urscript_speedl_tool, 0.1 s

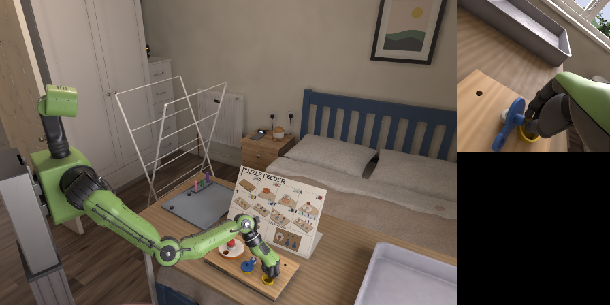R 137 934 877, 3 100 1, 78 -2 -63, 2, tips 15 39 125, 23 56 126, 7 56 125, -10 40 66. Base. Camera 995, -1 44 90, 100 2 0

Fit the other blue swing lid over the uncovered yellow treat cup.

speedl(in_tool([-0.008, 0.003, -0.035, 0.03, 0.03, 0.07]), a=5)
rq_move(249)
set_thumb([0.000, 0.000, 0.000])
set_index([0.000, 0.000, 0.000])
set_middle([0.000, 0.000, 0.000])
set_ring([0.000, 0.000, 0.000])
set_base([0.000, 0.000, 0.00])
